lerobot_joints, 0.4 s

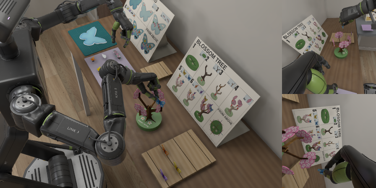R joints 84 47 -75 126 33 -98 29, 508 -219 246, 36 -58 -73, 90 43 10, 0, tips 15 38 124, 17 51 125, 7 45 65, -10 42 57, -22 41 52. L joints 67 43 -42 94 101 -87 8, 463 135 254, -37 -29 -88, -65 76 3, 29, tips 15 -17 124, 15 -77 126, 6 -43 74, -10 -40 66, -21 -39 59. Torso joints 443. Base. Camera 207 -916 1144, 21 62 -76, 94 -33 0
{"right_j1.pos": 83.7, "right_j2.pos": 47.2, "right_j3.pos": -74.7, "right_j4.pos": 126.1, "right_j5.pos": 33.4, "right_j6.pos": -98.0, "right_j7.pos": 29.5, "right_grip.pos": 0, "right_thumb_x.pos": 15.0, "right_thumb_y.pos": 38.4, "right_thumb_z.pos": 124.4, "right_index_x.pos": 16.7, "right_index_y.pos": 51.0, "right_index_z.pos": 125.3, "right_middle_x.pos": 6.7, "right_middle_y.pos": 44.5, "right_middle_z.pos": 64.6, "right_ring_x.pos": -10.0, "right_ring_y.pos": 42.0, "right_ring_z.pos": 57.3, "right_little_x.pos": -21.7, "right_little_y.pos": 41.4, "right_little_z.pos": 51.8, "left_j1.pos": 67.4, "left_j2.pos": 42.7, "left_j3.pos": -41.9, "left_j4.pos": 94.4, "left_j5.pos": 101.1, "left_j6.pos": -87.2, "left_j7.pos": 8.0, "left_grip.pos": 30, "left_thumb_x.pos": 15.2, "left_thumb_y.pos": -16.6, "left_thumb_z.pos": 124.3, "left_index_x.pos": 15.4, "left_index_y.pos": -77.1, "left_index_z.pos": 125.6, "left_middle_x.pos": 6.3, "left_middle_y.pos": -43.4, "left_middle_z.pos": 74.0, "left_ring_x.pos": -10.0, "left_ring_y.pos": -40.5, "left_ring_z.pos": 65.8, "left_little_x.pos": -21.5, "left_little_y.pos": -38.9, "left_little_z.pos": 59.4, "t1.pos": 442.9, "forward.pos": 0.0, "left.pos": 0.0, "turn_left.pos": 0.0}

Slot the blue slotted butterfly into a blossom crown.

{"right_j1.pos": 82.1, "right_j2.pos": 42.9, "right_j3.pos": -77.6, "right_j4.pos": 122.8, "right_j5.pos": 29.5, "right_j6.pos": -94.3, "right_j7.pos": 29.8, "right_grip.pos": 0, "right_thumb_x.pos": 15.2, "right_thumb_y.pos": 45.2, "right_thumb_z.pos": 122.4, "right_index_x.pos": 18.0, "right_index_y.pos": 44.4, "right_index_z.pos": 123.5, "right_middle_x.pos": 6.7, "right_middle_y.pos": 44.6, "right_middle_z.pos": 64.6, "right_ring_x.pos": -10.4, "right_ring_y.pos": 41.5, "right_ring_z.pos": 58.0, "right_little_x.pos": -21.4, "right_little_y.pos": 41.5, "right_little_z.pos": 51.7, "left_j1.pos": 67.0, "left_j2.pos": 42.9, "left_j3.pos": -41.9, "left_j4.pos": 94.7, "left_j5.pos": 101.0, "left_j6.pos": -86.9, "left_j7.pos": 7.9, "left_grip.pos": 30, "left_thumb_x.pos": 15.1, "left_thumb_y.pos": -16.6, "left_thumb_z.pos": 124.4, "left_index_x.pos": 15.3, "left_index_y.pos": -77.3, "left_index_z.pos": 125.5, "left_middle_x.pos": 6.3, "left_middle_y.pos": -43.4, "left_middle_z.pos": 73.9, "left_ring_x.pos": -10.1, "left_ring_y.pos": -40.4, "left_ring_z.pos": 65.8, "left_little_x.pos": -21.0, "left_little_y.pos": -39.0, "left_little_z.pos": 59.2, "t1.pos": 445.9, "forward.pos": 0.0, "left.pos": 0.0, "turn_left.pos": 0.0}
